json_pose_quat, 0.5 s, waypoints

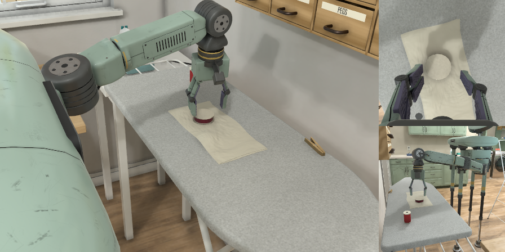R 541 -643 932, 15 -6 -99, -20 -98 3, 73. Camera -326 -158 1429, 78 -39 -49, -44 -90 1
{"arm": {"position": [0.541, -0.643, 0.932], "rotation": [0.024, 0.992, -0.101, 0.077], "gripper": 0.073}}

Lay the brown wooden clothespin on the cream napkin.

{"arm": {"position": [0.502, -0.663, 0.960], "rotation": [0.065, 0.994, 0.072, 0.041], "gripper": 0.072}}
